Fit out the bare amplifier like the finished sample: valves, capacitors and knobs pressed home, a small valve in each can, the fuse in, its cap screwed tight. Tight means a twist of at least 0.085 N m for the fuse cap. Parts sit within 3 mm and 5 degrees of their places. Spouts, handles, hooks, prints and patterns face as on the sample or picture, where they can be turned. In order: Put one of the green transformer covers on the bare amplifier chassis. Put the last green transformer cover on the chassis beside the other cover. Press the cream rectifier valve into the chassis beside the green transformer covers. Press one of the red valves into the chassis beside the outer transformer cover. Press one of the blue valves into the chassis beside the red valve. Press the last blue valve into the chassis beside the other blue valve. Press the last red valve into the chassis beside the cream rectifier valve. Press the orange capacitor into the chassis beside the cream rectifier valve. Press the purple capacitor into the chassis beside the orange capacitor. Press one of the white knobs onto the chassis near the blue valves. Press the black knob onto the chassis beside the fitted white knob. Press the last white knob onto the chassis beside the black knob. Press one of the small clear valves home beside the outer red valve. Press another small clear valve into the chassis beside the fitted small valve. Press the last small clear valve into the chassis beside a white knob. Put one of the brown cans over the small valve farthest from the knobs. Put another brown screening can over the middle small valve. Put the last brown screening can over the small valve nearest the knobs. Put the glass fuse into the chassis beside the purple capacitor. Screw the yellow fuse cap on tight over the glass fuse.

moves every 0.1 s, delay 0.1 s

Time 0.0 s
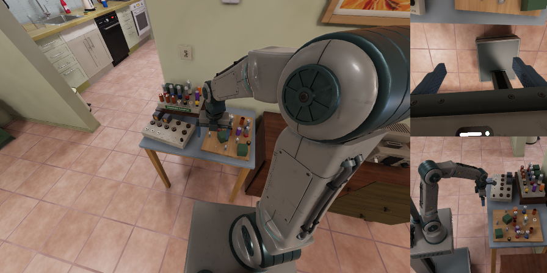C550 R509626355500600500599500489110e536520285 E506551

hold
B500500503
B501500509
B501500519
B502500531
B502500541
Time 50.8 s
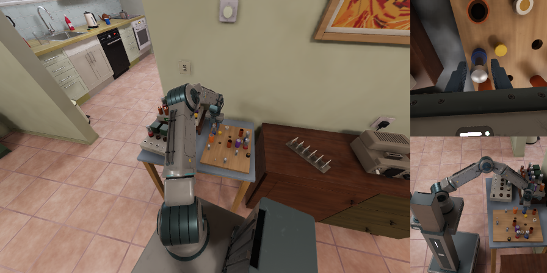C547 R516676435500600500594500465040e482573366 E433547

hold
hold
R500496499
R500490499e495496498
R497478500
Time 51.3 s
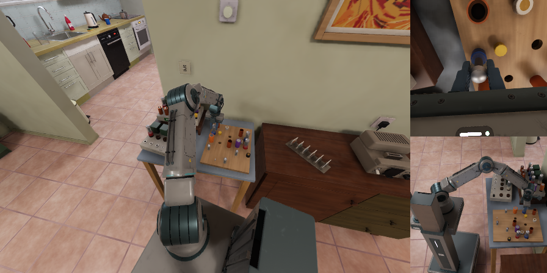C547 R516675435500600500594500465026e482573366 E433547

R493464500
R486455498
R477453495
R468457494
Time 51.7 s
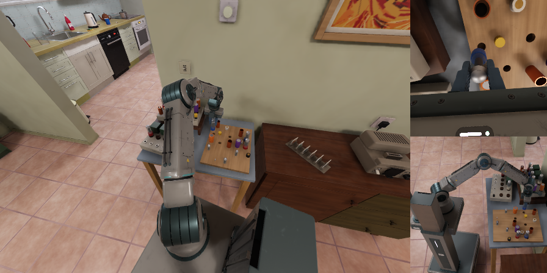C547 R513662434500600500594500465026e478566362 E433547

R461462493
R456468492
R452472491
R450476491
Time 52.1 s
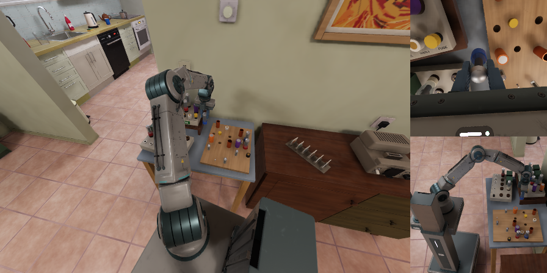C547 R498646432500600500594500465026e470556354 E433547

R449480490
R448483490
R446484490
R446486490
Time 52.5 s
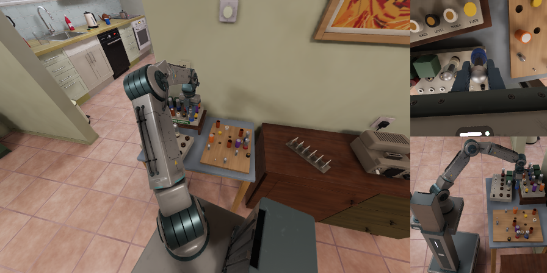C547 R477638428500600500594500465026e460549346 E433547

R447488490
R446491490
R445493490
R446498490
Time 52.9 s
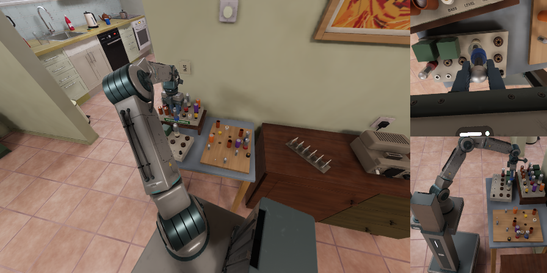C547 R455633424500600500594500465026e451547340 E433547

R447504490e476506491
R452512491e476510494
R458521492
R469530494
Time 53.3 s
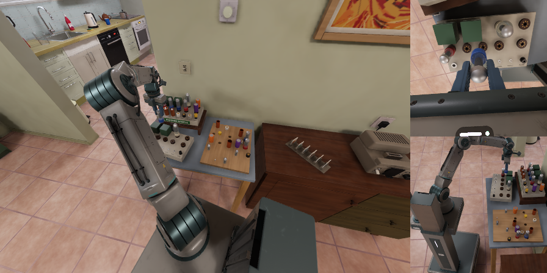C547 R433634420500600500594500465026e442549336 E433547

R479539496
R488543498
R495542499
R499534500
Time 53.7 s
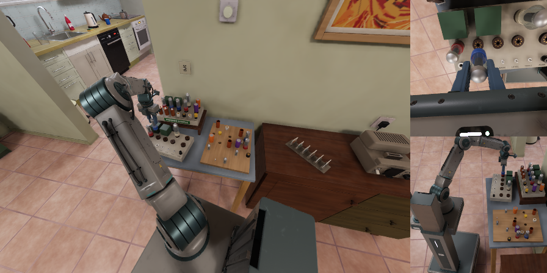C547 R423649418500600500594500465026e436555338 E433547

R500523500
R500512500
R501504500
hold
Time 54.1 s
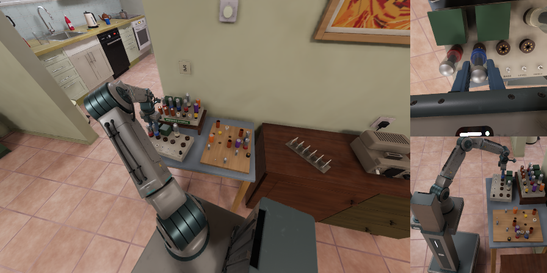C547 R423660418500600500594500465026e434560340 E433547

hold
hold
R500503500
R501507500
R501511500
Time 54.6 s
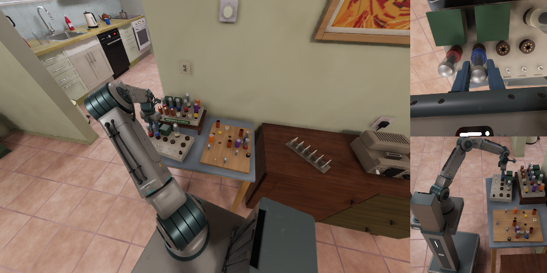C547 R423660418500600500594500465026e434560341 E433547

R500511500
R500509500
R500509500
R500510500
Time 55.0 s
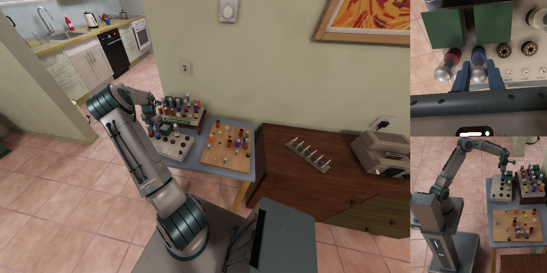C546 R423663418500600500594500465026e434561342 E433547

R500511500
R500513500500500499500
R500515500
hold
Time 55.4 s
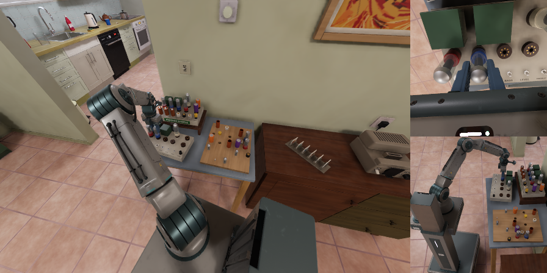C546 R423664418499600500594500465026e433562343 E433547

hold
R500508500
R500505500
R500502500
R500499500
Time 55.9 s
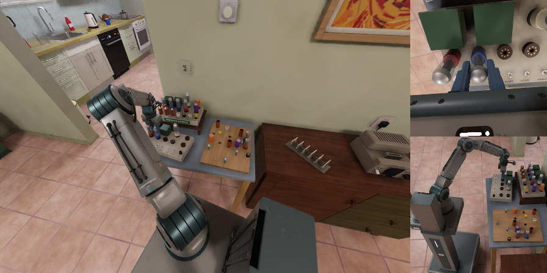C546 R423665418500600500594500465026e433562343 E433547

R500498500
hold
hold
R500498500500500499510
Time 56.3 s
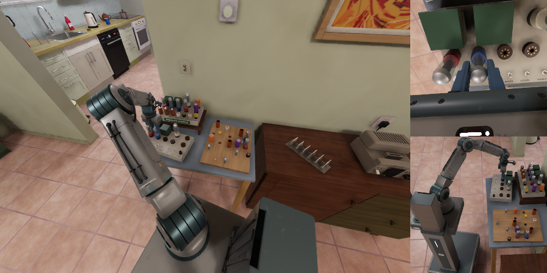C547 R423665418500600500594500465026e434562342 E433547

R500498500500500500508
R500499499500500500500
hold
R500496500
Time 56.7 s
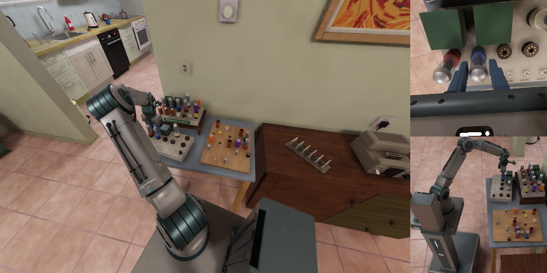C547 R423664418500600500594500465034e433562342 E433547

R500489500
R500478500
R500466500
R504461500
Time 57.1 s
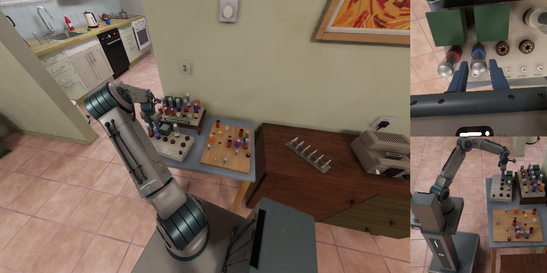C547 R423658418500600500594500465034e434560341 E433547

R513465500
R527475500
R542485501
R552493501
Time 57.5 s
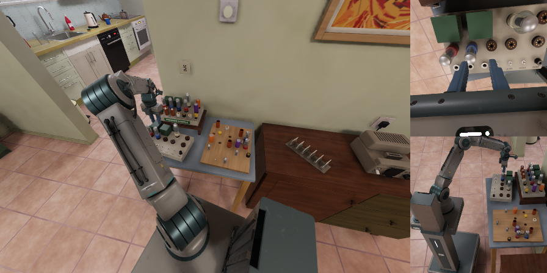C547 R431645418500600500594500465034e439552337 E433547

R557499500e520490503
R557503500
R557504500
R557504501500500500506
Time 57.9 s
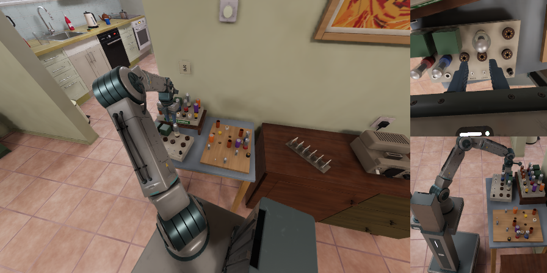C546 R453645418500600500594500465034e447548338 E433547

R557504501
R557504500
R557505500
R557504500
